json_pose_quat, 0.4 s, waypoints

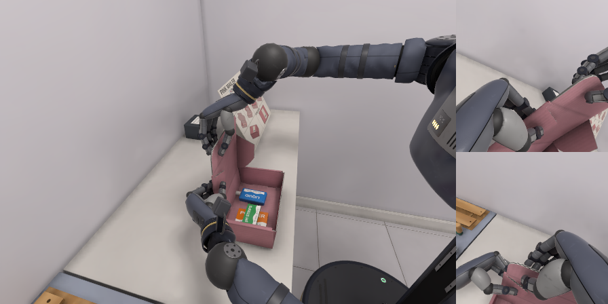R 573 60 258, 0 34 -94, 100 -3 0, 11, tips 15 32 124, 21 58 125, 4 57 125, -12 59 122, -28 61 109. L 578 71 160, -6 -99 -14, -100 6 0, 2, tips 14 -27 123, 20 -44 123, 4 -44 124, -12 -45 120, -28 -48 108. Base. Camera 413 461 543, 25 -79 -56, -96 -28 -4
{"right": {"position": [0.573, 0.060, 0.258], "rotation": [0.122, -0.706, -0.687, -0.122], "gripper": 0.011, "thumb": [0.015, 0.032, 0.124], "index": [0.021, 0.058, 0.125], "middle": [0.004, 0.057, 0.125], "ring": [-0.012, 0.059, 0.122], "little": [-0.028, 0.061, 0.109]}, "left": {"position": [0.578, 0.071, 0.160], "rotation": [0.480, 0.517, -0.548, 0.450], "gripper": 0.002, "thumb": [0.014, -0.027, 0.123], "index": [0.020, -0.044, 0.123], "middle": [0.004, -0.044, 0.124], "ring": [-0.012, -0.045, 0.120], "little": [-0.028, -0.048, 0.108]}, "base": [0.000, 0.000, 0.000]}

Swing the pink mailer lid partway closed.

{"right": {"position": [0.574, 0.064, 0.249], "gripper": 0.000, "thumb": [0.015, 0.037, 0.124], "index": [0.021, 0.051, 0.126], "middle": [0.004, 0.052, 0.125], "ring": [-0.012, 0.050, 0.122], "little": [-0.028, 0.052, 0.109]}, "left": {"position": [0.578, 0.071, 0.159], "rotation": [0.479, 0.518, -0.548, 0.449], "gripper": 0.000, "thumb": [0.015, -0.054, 0.113], "index": [0.020, -0.035, 0.119], "middle": [0.006, -0.032, 0.116], "ring": [-0.011, -0.043, 0.119], "little": [-0.027, -0.048, 0.109]}}
